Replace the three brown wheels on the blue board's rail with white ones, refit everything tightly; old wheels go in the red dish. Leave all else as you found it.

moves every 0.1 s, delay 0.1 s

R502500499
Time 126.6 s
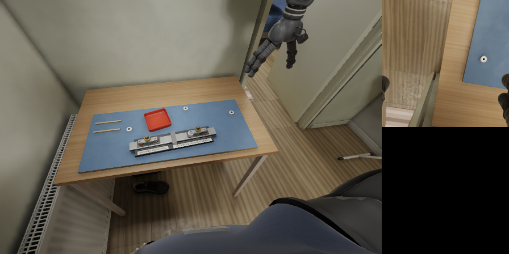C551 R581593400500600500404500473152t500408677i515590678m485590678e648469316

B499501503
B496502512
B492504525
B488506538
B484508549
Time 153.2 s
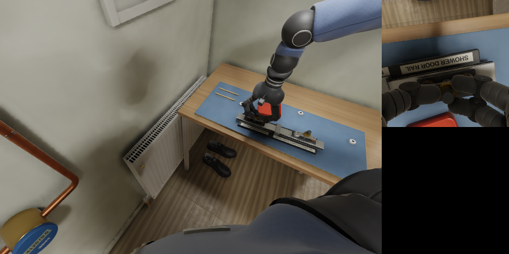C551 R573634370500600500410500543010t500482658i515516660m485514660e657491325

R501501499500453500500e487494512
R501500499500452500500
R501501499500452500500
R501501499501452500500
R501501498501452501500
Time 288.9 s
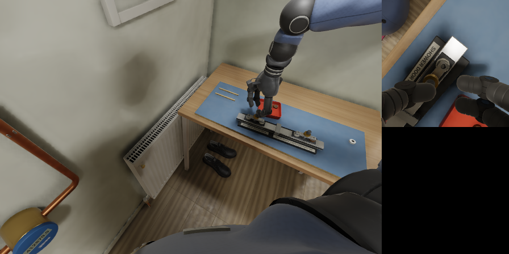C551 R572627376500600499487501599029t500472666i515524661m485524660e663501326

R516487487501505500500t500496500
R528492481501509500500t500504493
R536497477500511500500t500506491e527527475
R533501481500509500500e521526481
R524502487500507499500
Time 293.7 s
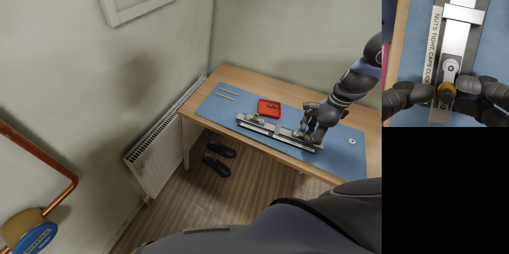C551 R617635347500600500534500594020t500477659i515520660m485520660e687504273

Rt500503500i500495500m500495500
Rt500503500i500495500m500495500
Rt500499500i500499500m500495500
R501502499t500502498i500497499m500498499
R501502499t500509494i500492495m500493496
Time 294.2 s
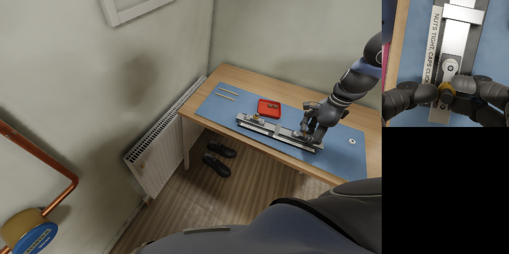C551 R617635347500600500534500594014t500479659i515516660m485515660e687504273

Rt500515491i500488493m500490493
Rm500490494
Rt500511495i500490495m500491495
hold
Rt500511495i500489495m500490495
hold
R502501499500498500500t500512495m500489495
R502501499500487500500t500512494i500488494m500489494
R502501499500475500500
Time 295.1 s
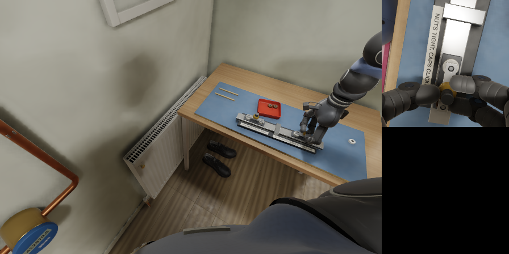C551 R617635347500600500531500595010t500482657i515515660m485514660e687504273

R502501499500463500500m500489494
R502501499500456500500t500515492i500486493m500487493
R502501500500453500500i500486492m500487492
R502501500500451500500
R502501500501451500500
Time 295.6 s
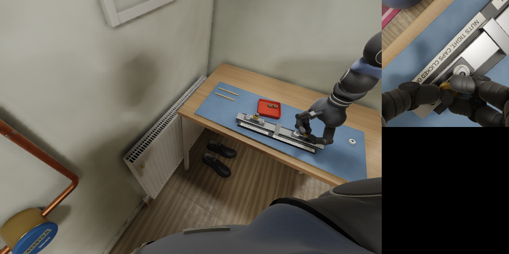C551 R617635347500600499451501587009t500482657i515514660m485514660e686503274

R502501500501451500500
R502501500500452500500
R501501500500452500500
R501501500500451500500
R501501500500452500500
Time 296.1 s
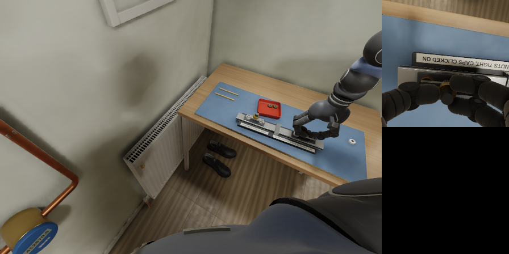C551 R617635347500600500403500525009t500482657i515514660m485514660e686502274

R501501500500452501500
R501501500500451501500
R501501500501451500500
R500501500501451500500
R500501500500451500500
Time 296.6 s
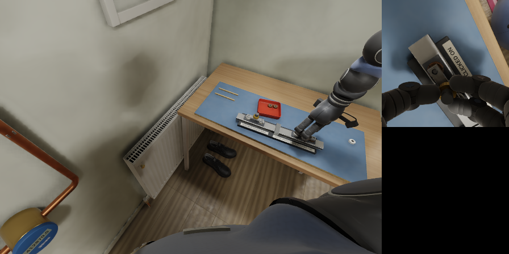C551 R617635348500600500420500440009t500482657i515514660m485514660e685501275

R500501500500452501500
R500501499500452501500
R500501499500452500500
R500501499500451500500
R500501499500452500500
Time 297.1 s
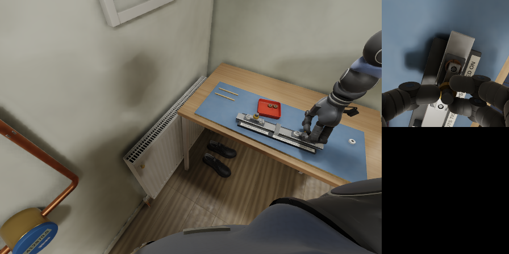C551 R617635348500600500496500400009t500482657i515514660m485514659e684499275

R500501499500452500500
R501501498500452500500
R501501498500451500500
R501501498500451500500e498503513
R501501498499451500500
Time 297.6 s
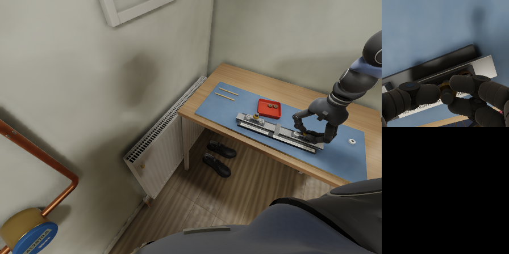C551 R616635348500600500575500434009t500482657i515514660m485514659e683497275

R501501498500451500500
R501501498500452500500
R502501498500452500500
R502501498500452500500
R502501498500453499500t500510495i500490494m500490494
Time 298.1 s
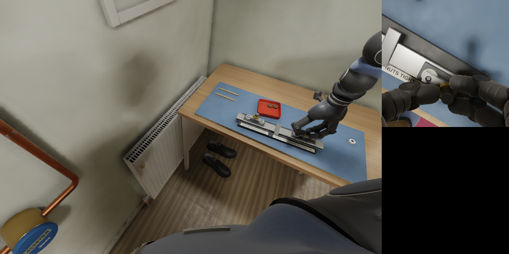C551 R616635347499600500597501526009t500482657i515514660m485514659e683495276

R502501499500459499500t500503499i500497499m500497499
R502501499500469500500t500499500i500501500m500501500
R502501499500483500500t500498500i500502500m500502500
R502501499500494500500t500497500i500503500m500503500
Rt500496500i500505500m500505500
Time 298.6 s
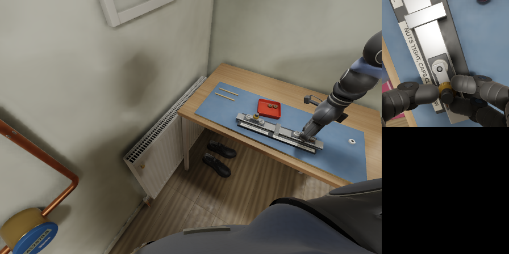C551 R616635347500600500575500567014t500480658i515516660m485516660e682494276

Rt500493501i500508500m500509500
Rm500508500
R501501499500504500500t500498500i500504500m500504500
R501501499500514500500i500501500
R501501499500526500500t500501500
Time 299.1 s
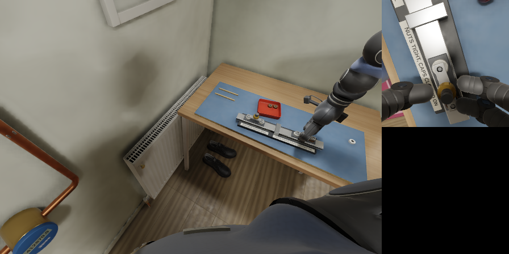C551 R616635347500600500578500563028t500474658i515524660m485525660e682495276

R502501500500538500500
R502501500500545500500
R502501500500548500500
R501501500500548500500
R501501500500547500500
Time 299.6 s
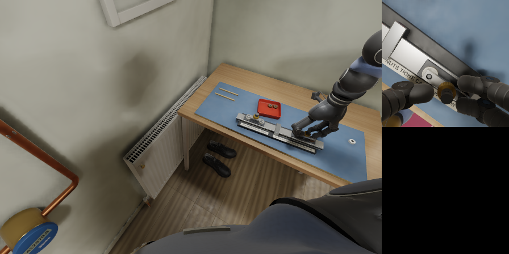C551 R616635348500600499600500493028t500474659i515524660m485524660e683497276

R502501500501548500500
R502501499501548500500
R502501499500548500500
R502502499500548500500
R502502500500548500500
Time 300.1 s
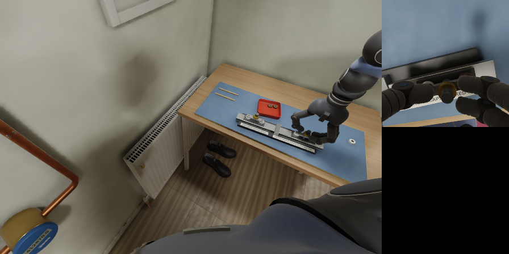C551 R616635348500600500558500418028t500474659i515524660m485524660e684499275

R502501499500548501500e501510510
R503500499500548501500
R503500499500548500500
R502501499500548500500
R502502499500548500500
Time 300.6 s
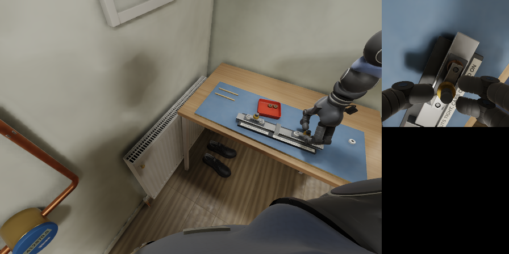C551 R617635348500600500474500404028t500474659i515524660m485524660e685500275

R502501499500548500500
R502501499500548500500
R502501498500548500500
R502501498500548500500
R502501498500548500500
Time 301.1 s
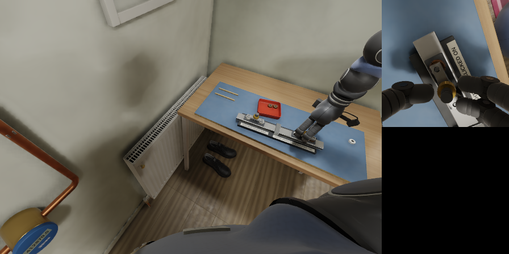C551 R617635348500600500408500460028t500474659i515524660m485524660e685501274

R502502498500548501500
R501502498500548501500
R501501498500548500500
R501501499500547500500
R501501499500547500500
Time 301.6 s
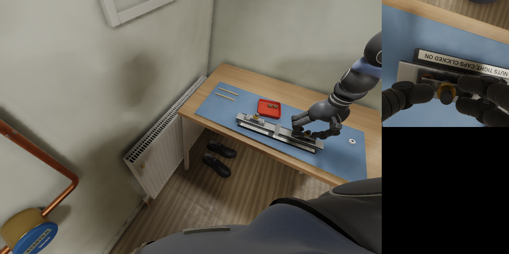C551 R617635347500600500415500553028t500474659i515524660m485524660e686503274

R501501498500548500500
R501501498500548500500
R502501499500549501500
R501501499500548501500
R501501499500548500500
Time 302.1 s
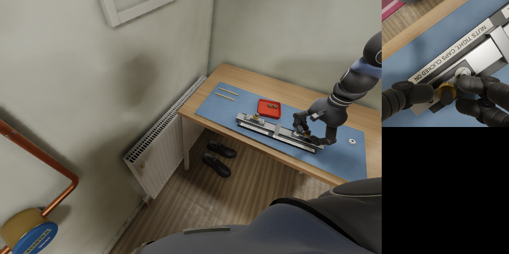C551 R617635347499600500488500599028t500474659i515524660m485524660e687504273

R501501499500544500500t500505500i500495500m500495500
R501501499500537500500
R501501499500526500500i500495500m500495500
R501501499500513500500t500503500i500495500m500495500
Ri500495500m500495500
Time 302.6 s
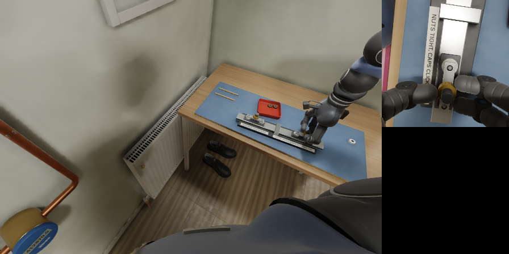C551 R617635347500600500544500590018t500479659i515519660m485519660e687505273

Rt500498500i500495500m500495500
Ri500499500m500499500
R502502499500494500500t500504498i500497498m500497498
R502502499500483500500t500509495i500494496m500494496
R502501499500471500500t500513494i500491495m500491495
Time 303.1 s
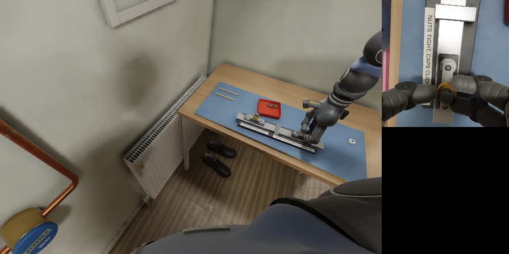C551 R617635347500600499534501594012t500480658i515515660m485515659e687505273

R502501499500460500500t500510495
R502500499500454500500t500510495i500490496m500491496e499504512
R502500499500452500500t500510495
R502500500500452500500
R502501500500451500500
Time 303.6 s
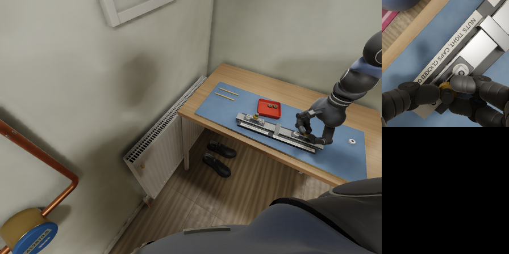C551 R617635347500600499455501589010t500482657i515515660m485514660e686503274

R502501499500452500500
R502501500500452500500
R502501500500451500500
R502501500500452501500
R501501500500452501500
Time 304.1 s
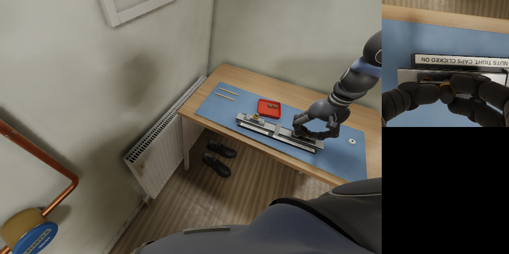C551 R617635348500600499402500522010t500482658i515515660m485514660e685502274

R501501500501451500500
R501501500501452500500
R501501500500452500500
R501501500500452500500
R501501500500451500500
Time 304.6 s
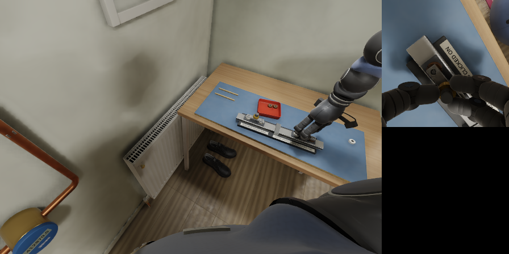C551 R617635348500600499416500445010t500482658i515515660m485514660e685500275

R501501499500452500500
R501501499500452500500
R501501499500451500500
R501501499500452500500
R501501499500452501500
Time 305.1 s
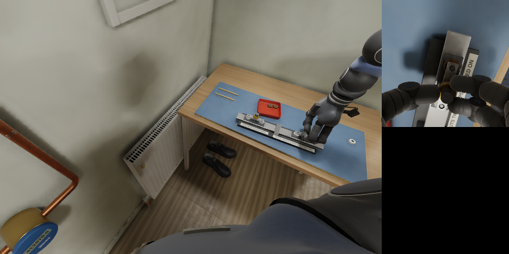C551 R617635348500600499490499401010t500482657i515515660m485514660e684499275

R501501499500451501500
R501501499501452500500
R501501499501452500500
R501501499500452500500
R501501499500451500500
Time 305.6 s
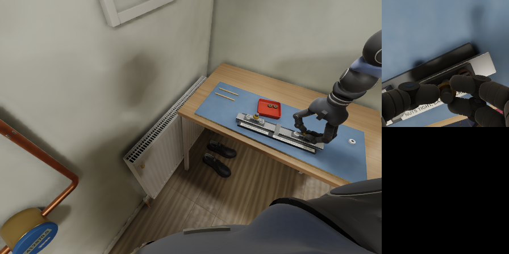C551 R617635348500600500571500429010t500482657i515515660m485514660e684498276

R501501498500451500500
R501501498500452500500
R501501498500452500500
R501501499500452500500
R502501499500452500500t500509496
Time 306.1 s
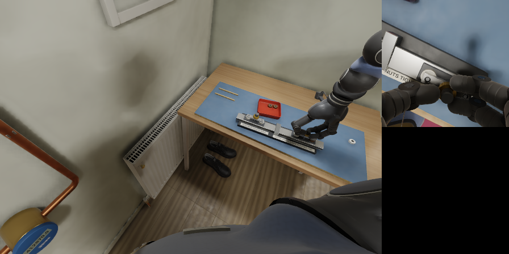C551 R616635348500600500599500511010t500482657i515515660m485514660e683496276

R502501499500457500500t500505498i500495498m500496498
R502501499500465500500t500499500i500500501m500500501
R502501499500477500500t500498500i500502500m500502500
R501501499500489500500t500497500i500503500m500503500
Rt500497499i500504499m500504499
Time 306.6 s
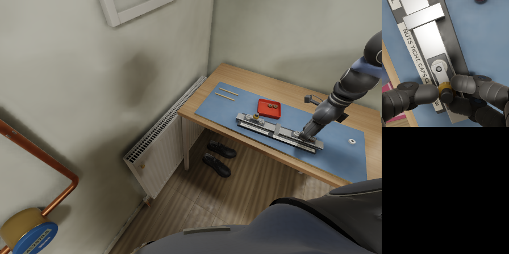C551 R616635347500600500574500567015t500479658i515517660m485516660e682494275

Rt500493501i500508500m500509500
Rt500496501m500509500
R502501499i500504500
R502501499500506500500m500502500
R502501499500517500500m500499500
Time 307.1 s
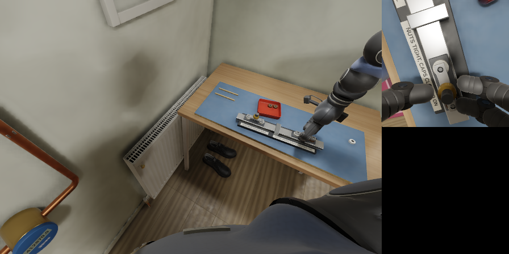C551 R616635347500600500574500567028t500474659i515524660m485525660e682495276

R502501499500529500500e501508512
R502501499500539500500
R501501500500545500500
R501501500500547500500
R502501500500548500500
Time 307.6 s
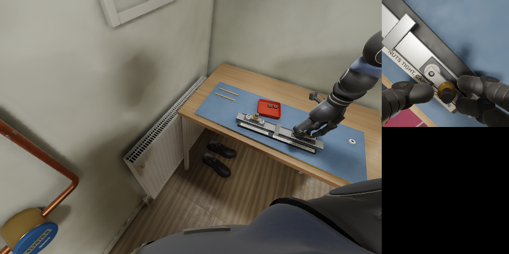C551 R616635348500600500600500509027t500474659i515524660m485524660e683496276

R502501500500547500500
R501502500500547500500
R502501500500548500500
R502501499500548500500
R502501499500548500500
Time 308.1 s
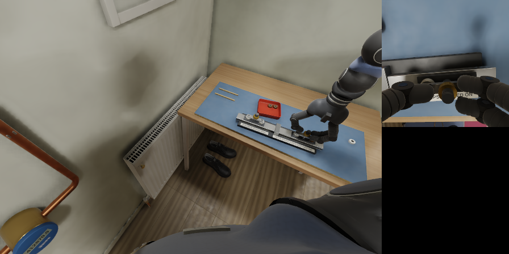C551 R616635348500600499563500423027t500474659i515524660m485524660e684498276

R502501499500547500500
R503501500500548500500
R503501499501548500500
R502501499501547500500
R502501499500547500500
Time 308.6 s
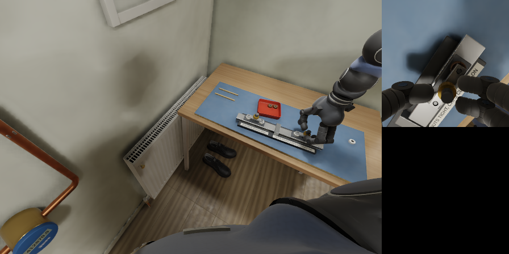C551 R617635348500600500489500401027t500474659i515524660m485524660e685500274

R502501499500547500500
R502501499500548500500
R502501498500548501500e501510509
R502502498500547501500
R502501498500547500500
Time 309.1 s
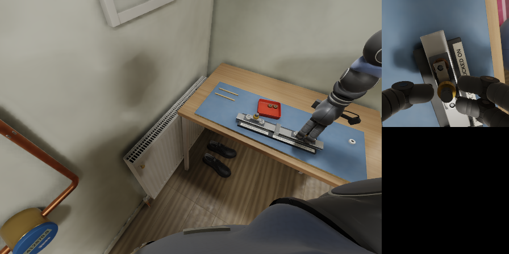C551 R617634348500600500416500445027t500474659i515524660m485524660e685500274

R502501498500547500500
R502501498500547500500
R502501498500548500500
R501501499500548501500
R501502499500548501500
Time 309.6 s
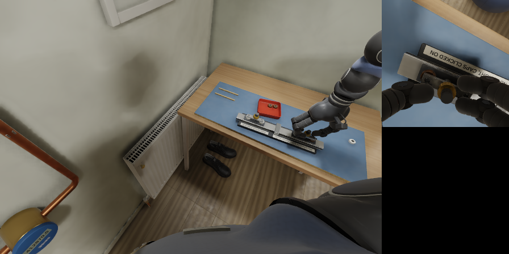C551 R617634347500600500407500538027t500474659i515524660m485524660e686502273

R501501498500547500500
R501501499500547500500
R501501499500548500500
R501501499500548500500
R501501499500548500500
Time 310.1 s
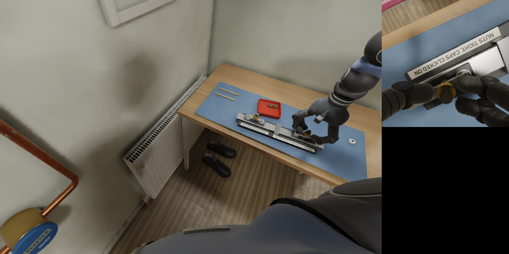C551 R617635347500600500462500592027t500474659i515524660m485524660e686504273

R501501499500548500500t500501500i500499500
R501501499500543500500t500505500i500495500m500495500
R501501499500535501500
R501501499500523501500t500504500i500495500m500495500
Rt500503500i500495500m500495500
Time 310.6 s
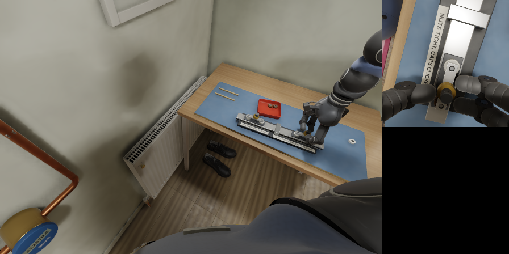C551 R617634347499600499536501593019t500478659i515520660m485520660e687505273

Rt500503500i500495500m500495500
Rt500498500i500495500m500495500
Rt500500499i500499500m500499500
R502502499500493500500t500505497i500497498m500497498
R502502498500481500500t500510495i500494496m500494496
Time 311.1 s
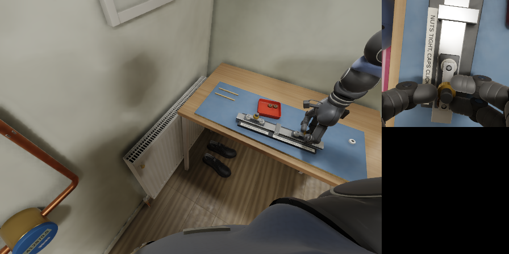C551 R617634347499600499536501593014t500479658i515515660m485516660e687505273

R502501498501468500500t500512494i500491495m500492495
R502501499501459500500m500492496
R502501499500454500500i500490496m500491496
R502500500500452500500t500510496
R502500500500452500500
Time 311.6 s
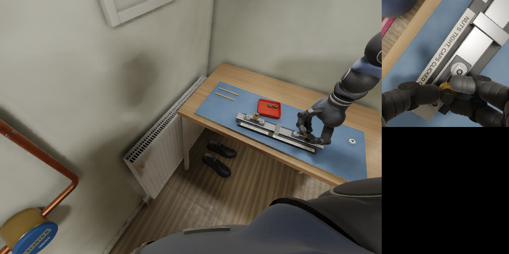C551 R617635347499600500464500593010t500482657i515514660m485514660e686503273

R502501500500452500500i500491495
R502501500500452500500
R502501500501453500500
R502501500501452500500
R501501500501452500500
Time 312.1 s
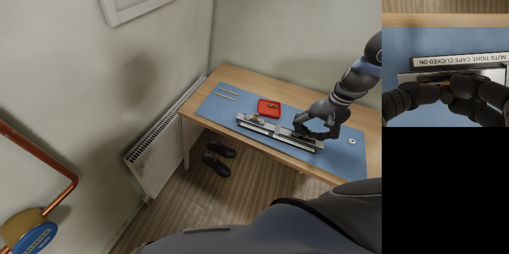C551 R617634347500600500409500541010t500482657i515514660m485514660e686502273

R501501500500452500500e499505514
R501501500500452500500
R501501500500453500500
R501501500500453500500
R501501500500453500500
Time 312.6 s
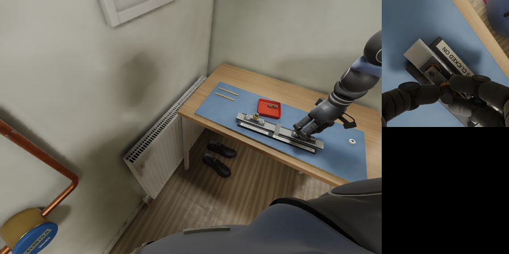C551 R617634348500600500410500456010t500482658i515514660m485514660e685500274

R500501500500452501500
R500501500500452501500
R500501499500451500500
R500501499500451500500
R500501499500451500500
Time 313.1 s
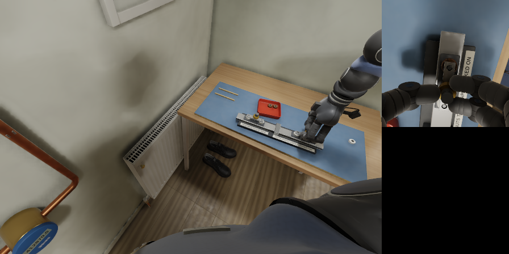C551 R617634348500600499487499401010t500482658i515514660m485514660e684499275

R500501499500450500500
R500501499500449500500m500491495
R501501498500451501500
R501501498500452501500
R501501498500452500500
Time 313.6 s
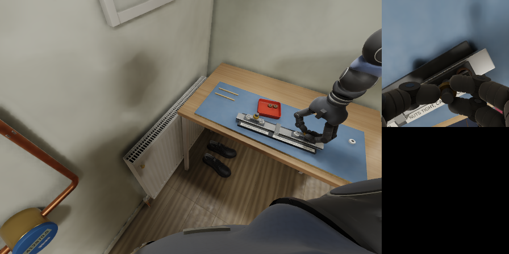C551 R616634348499600500563500423010t500482658i515514660m485514660e683497275

R501501498500452500500
R501501498500452500500
R501501498500452500500
R501501498500452500500
R502501498500452500500
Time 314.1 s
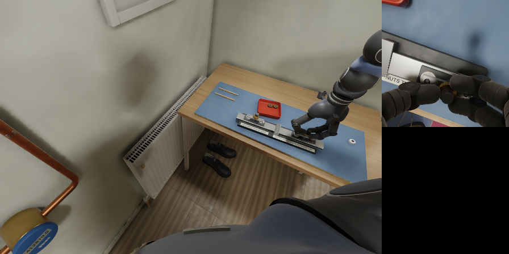C551 R616634348500600500600500500010t500482658i515514660m485514660e683496276

R502501498500454500500t500507497i500492496m500493496
R502502499500460500500t500502499i500497499m500498499
R502502499500469500500t500499500i500501501m500501501
R502502499501483500500t500498500i500502501m500503501
R502502499501494500500t500497500i500504500m500504500
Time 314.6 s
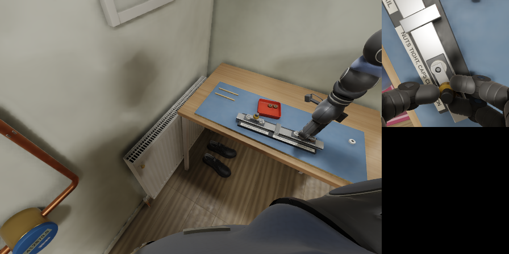C551 R616634347500600500576501565012t500481658i515515661m485515660e682494276

R502502499500499500500t500496500i500504500m500504500
Rt500493501i500509499m500508500
Rt500495501i500507500
Rt500498501i500504500m500504500
R502500498i500501500
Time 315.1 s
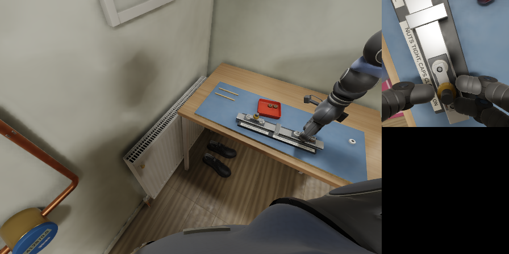C551 R616634347500600500575500567027t500474659i515524660m485524660e682494276

R502498498
R503496498
R505494497t500502500
R506495496t500503499i500498499m500498499
R505497497t500501500i500499500m500499500
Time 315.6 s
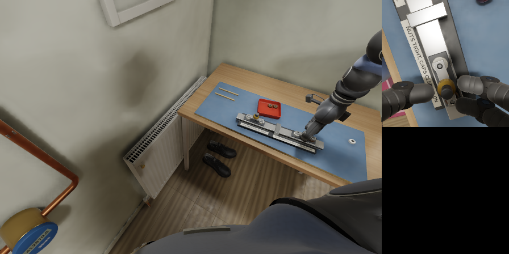C551 R618632346500600500575500566026t500476659i515524660m485524660e681492273

R503499498t500501499i500498499m500498499
Rt500502499i500498499m500498499
Rt500499500i500499500m500499500
Rt500504501i500496501m500496501
Ri500496501m500496501
Rt500504500i500495500m500495500
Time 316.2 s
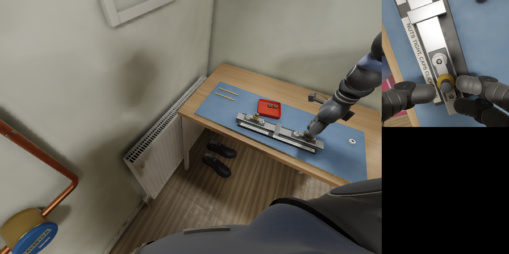C551 R618631346500600500575500566018t500479659i515520660m485520660e681491272

Rt500504500i500495500m500495500
Ri500495500m500495500
Rt500503500i500495500m500495500
Rt500504500i500495500m500495500
Rt500499500i500500499m500495500
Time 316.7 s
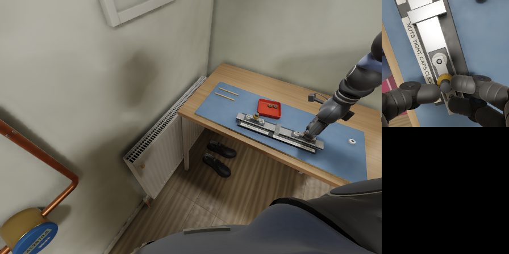C551 R618631346500600500575500566007t500483659i515514661m485512660e681491272

Ri500501499m500495500
Rt500501499i500498499m500500499
Rt500504498i500496499m500500499
Rm500500499
hold
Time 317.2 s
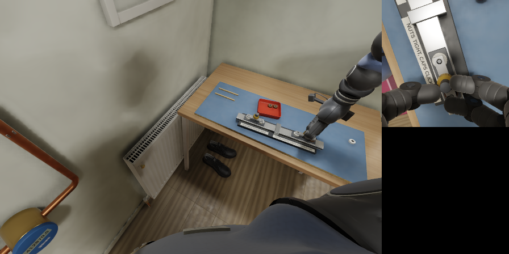C551 R618631346500600500575500566005t500484659i515514660m485510659e681491272

Rt500503499
Ri500496498
hold
Ri500495498
R502500499
R502498499
R501495499
